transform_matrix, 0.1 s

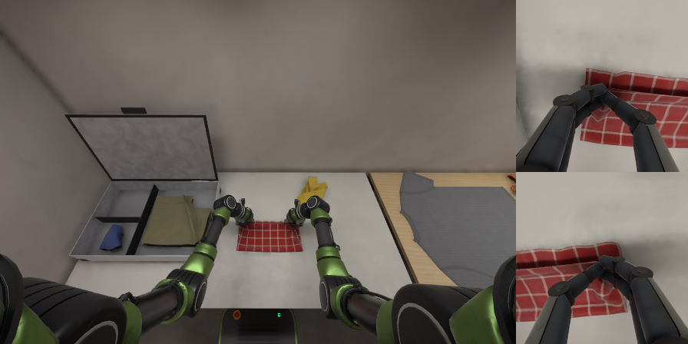R 510 -178 40, 7 0 -100, -1 -100 0, 0, tips 0 -7 146, 12 5 147, -12 5 147. L 514 67 40, 7 0 -100, -2 -100 0, 0, tips 0 7 146, 12 -3 147, -12 -4 147. Base. Head 0 52. Camera 110 0 989, 61 0 -79, 0 -100 0
right matrix: 0.997 -0.015 0.070 0.510 -0.015 -1.000 -0.001 -0.178 0.070 0.000 -0.998 0.040; gripper: 0.000; thumb: 0.000 -0.007 0.146; index: 0.012 0.005 0.147; middle: -0.012 0.005 0.147
left matrix: 0.997 -0.018 0.072 0.514 -0.018 -1.000 -0.001 0.067 0.072 -0.001 -0.997 0.040; gripper: 0.000; thumb: 0.000 0.007 0.146; index: 0.012 -0.003 0.147; middle: -0.012 -0.004 0.147
base: 0.000 0.000 0.000
head: 0.002 0.906

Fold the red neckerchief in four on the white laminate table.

right matrix: 0.998 -0.016 0.067 0.513 -0.016 -1.000 -0.001 -0.178 0.067 0.000 -0.998 0.035; thumb: 0.000 0.009 0.139; index: 0.012 -0.006 0.142; middle: -0.012 -0.006 0.142
left matrix: 0.997 -0.017 0.070 0.518 -0.017 -1.000 0.000 0.068 0.070 -0.001 -0.998 0.037; thumb: 0.000 -0.009 0.138; index: 0.012 0.010 0.141; middle: -0.012 0.008 0.141
